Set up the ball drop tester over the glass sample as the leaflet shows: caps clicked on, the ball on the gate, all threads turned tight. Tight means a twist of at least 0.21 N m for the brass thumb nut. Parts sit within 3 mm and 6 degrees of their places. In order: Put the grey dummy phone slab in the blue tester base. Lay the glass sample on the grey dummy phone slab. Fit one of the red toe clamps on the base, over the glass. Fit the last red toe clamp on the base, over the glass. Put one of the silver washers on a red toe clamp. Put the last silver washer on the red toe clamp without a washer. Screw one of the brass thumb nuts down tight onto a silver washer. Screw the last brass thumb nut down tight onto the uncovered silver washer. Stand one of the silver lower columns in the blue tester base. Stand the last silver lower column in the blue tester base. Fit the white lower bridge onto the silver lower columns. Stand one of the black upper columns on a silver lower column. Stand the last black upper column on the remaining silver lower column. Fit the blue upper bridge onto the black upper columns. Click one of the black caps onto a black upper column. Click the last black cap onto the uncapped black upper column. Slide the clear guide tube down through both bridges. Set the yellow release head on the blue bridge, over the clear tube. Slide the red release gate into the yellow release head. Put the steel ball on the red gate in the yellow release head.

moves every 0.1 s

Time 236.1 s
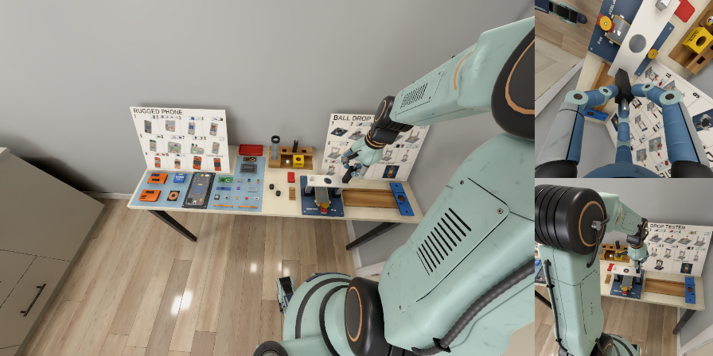C557 R583630342502600509508491599024t500481646i518511646m482510647e562511274

Rt500493500i505503500m495503500
Ri503501500
hold
hold
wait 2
R500495500
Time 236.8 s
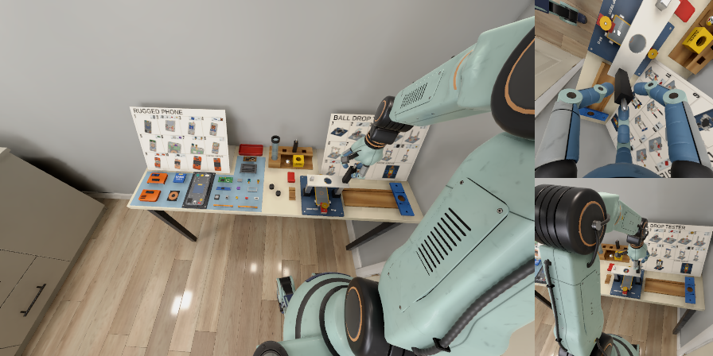C557 R583630342502600509508491599034t500475646i522513646m478512647e562511274

R500490500
R500487500m501500500
R500485500
R500485500
R500485500
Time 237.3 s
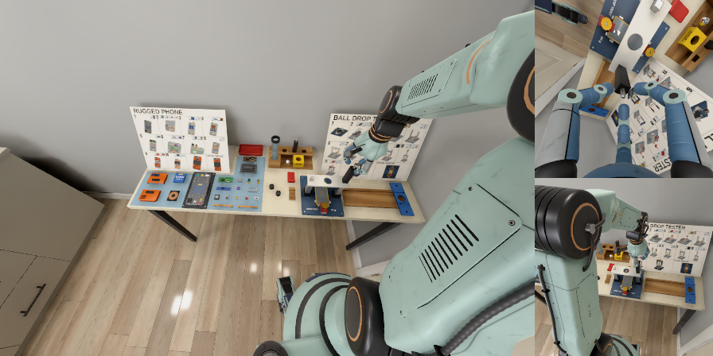C557 R583623342502600509508490599034t500475646i522513646m479512647e561510270

R497483505
R492482513
R483490525
R475500537499500501500
R471511545
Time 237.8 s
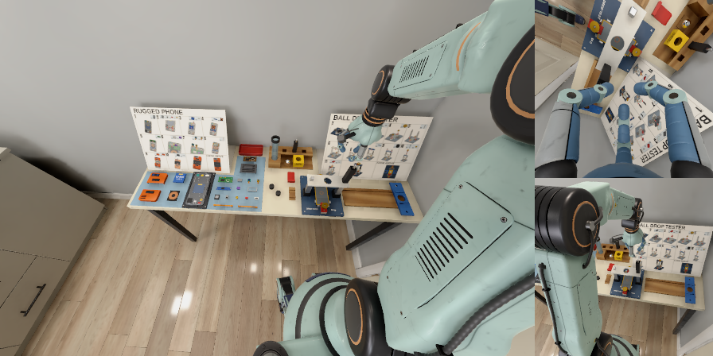C557 R578616350502600509508491599034t500475646i522512646m479512647e560511274

R469518547
R469523546501499501500
R470526546
R471528546
R471529546
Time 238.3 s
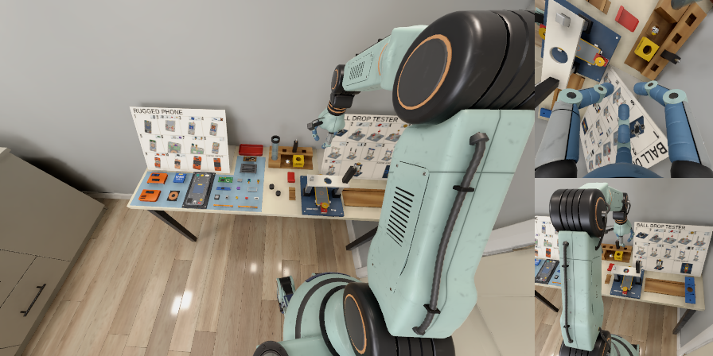C557 R560629378500600508508492599034t500475646i522512646m479512647e556526297

R471531545
R472532543
R473532542
R476531539501499501500
R481526530
